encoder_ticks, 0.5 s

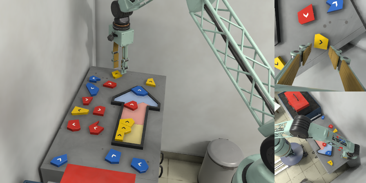R joints 46 53 74 0 53 -92, 686 -682 53, 0 0 -100, 72 -69 0, 63. Torso joints 149. Base. Camera 469 628 886, 6 -80 -60, -99 -14 8
2573,2647,2891,2048,2656,996,63,149,0,0,2048

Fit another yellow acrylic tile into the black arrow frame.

2573,2660,2894,2048,2639,996,63,149,0,0,2048
